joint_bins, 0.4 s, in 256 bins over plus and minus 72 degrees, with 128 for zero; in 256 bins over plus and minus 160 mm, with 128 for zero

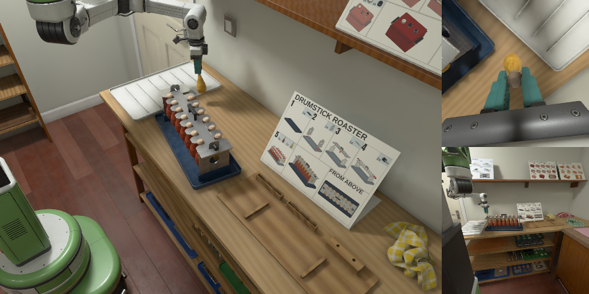R joints -39 83 97 88 -83 -82 -8, 830 -67 1074, 1 -1 -100, 67 75 0, 23. Torso joints 595. Base. Camera 31 -1208 1905, 46 57 -68, 78 -63 0

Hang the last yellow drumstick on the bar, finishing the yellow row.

140 126 128 139 131 125 67 47 128 128 128 128
